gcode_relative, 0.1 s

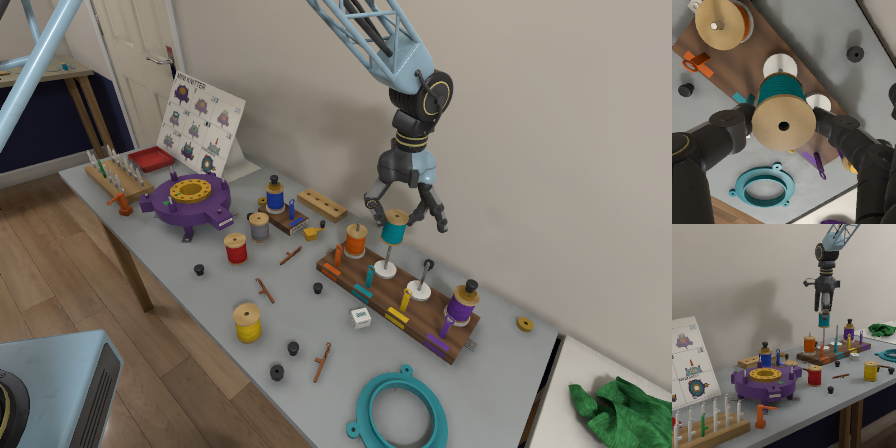R 421 -618 200, -1 -5 -100, -16 -99 5, 41, tips 0 -34 176, 30 97 176, 0 30 178, -30 97 176. Base. Camera -113 -321 645, 75 -22 -63, -22 -97 8

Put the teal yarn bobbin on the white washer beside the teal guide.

G91 G1 X-0.7 Y-0.7 Z-1.4 A0.0 B0.0 C0.0 S26.2
